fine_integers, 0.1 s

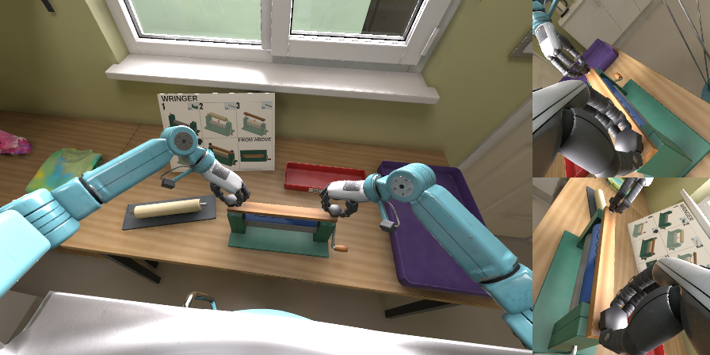R 421 -148 928, 0 -1 -100, 44 90 -1, 27, tips 15 23 124, 21 65 126, 4 66 125. L 421 142 929, 0 1 -100, 13 99 1, 28, tips 14 -24 124, 21 -66 126, 4 -67 126. Base. Head 6 54. Camera 103 8 1494, 58 6 -81, 11 -99 0
42106,-14815,92792,7142,30570,-132,2736,1483,2331,12445,2112,6531,12630,365,6602,12540,42108,14174,92863,2038,31338,87,2759,1429,-2412,12420,2112,-6616,12566,414,-6726,12563,0,0,0,1054,9439

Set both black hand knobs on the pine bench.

42000,-14766,93091,-13,31406,4,1274,1691,4533,11838,2024,4708,12038,403,5860,12253,42192,14144,93050,-5316,30965,-41,1297,1697,-4308,11920,2025,-5258,12149,454,-5990,12319,-10,-5,-2,1048,9434
